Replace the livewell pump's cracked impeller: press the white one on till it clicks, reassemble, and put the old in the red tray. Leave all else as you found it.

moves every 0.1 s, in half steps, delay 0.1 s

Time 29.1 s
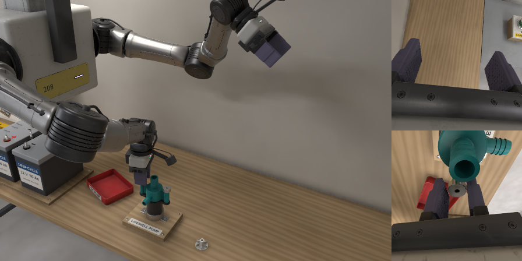C529 R465668460500600500474500403028e443586390 L556558447573557463455500411094e509586524

R500500500500610500500e490526493
R500500500500610500500
R500500500500610500500
R500500500500608500500
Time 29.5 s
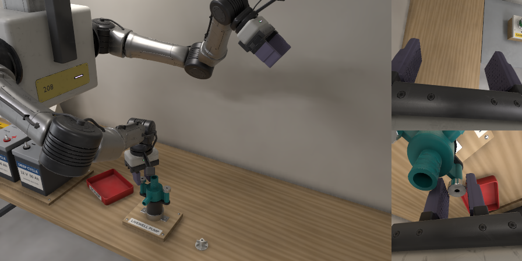C529 R465668460500600500411500455028e441593387 L556558447573557463455500411094e509586524

R500502500500608500500
R499500499500610500500e487530496
R500500500500610500500
R500500500500610500500
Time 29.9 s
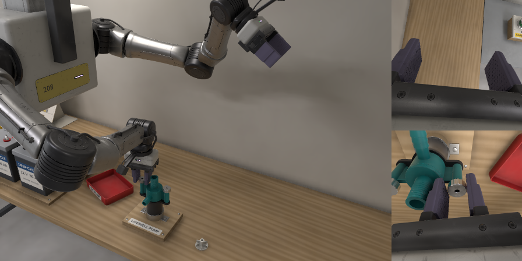C529 R465668460500600500403500525028e437600386 L556558447573557463455500411094e509586524

R500500500500608500500
R500500500500596500500
R500502500500578500500e490520502
R500502500500546500500
